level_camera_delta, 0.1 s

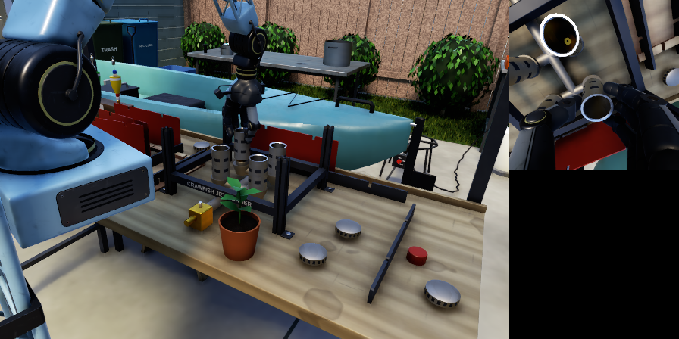R -25 380 1088, -4 100 7, -50 -8 86, 46, tips 0 -32 175, 30 24 177, 0 38 179, -30 24 177. Base. Camera 544, 1 42 91, 100 -3 0

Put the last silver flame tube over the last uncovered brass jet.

R499512501500500500485t500505499i500500500m500491498r500500500 B500500500
